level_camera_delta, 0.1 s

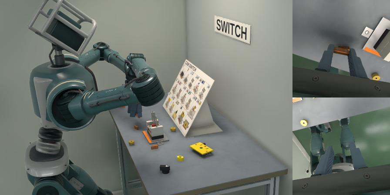R -98 563 1355, -16 99 -5, 25 -1 -97, 33. L -89 711 1685, 0 100 0, 43 0 -90, 30. Base. Camera 1586, -2 35 94, 100 7 0

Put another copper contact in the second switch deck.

R500500500 L499446469500505500470 B500500500
